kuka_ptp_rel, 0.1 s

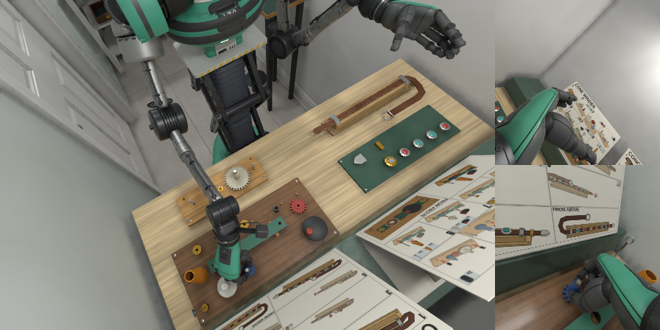R joints 31 14 -9 70 -5 -63 64, 641 -301 48, 27 22 -94, 64 -76 1, 6, tips 15 31 124, 16 60 125, 7 44 68, -10 40 60, -21 40 54. L joints 3 -1 16 140 19 -55 74, 486 260 391, 80 -60 -5, -60 -80 -2, 96, tips 15 12 123, 21 -106 124, 4 -106 125, -13 -107 122, -28 -104 102. Torso joints 398. Base. Camera 684 -247 770, -40 14 -91, 51 86 -9

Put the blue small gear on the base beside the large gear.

R: PTP_REL {A1 -1.51, A2 1.53, A3 -0.28, A4 4.42, A5 1.94, A6 -2.34, A7 -0.79}
R: GRIP(0.0)
R: SET_middle({middle_x 0.1, middle_y 0.1, middle_z -1.8})
R: SET_ring({ring_x 0.1, ring_y 1.0, ring_z -1.7})
R: SET_little({little_x 0.2, little_y -0.2, little_z -1.5})
L: PTP_REL {A1 0.09, A2 0.00, A3 -0.02, A4 0.09, A5 -0.06, A6 -0.15, A7 0.05}
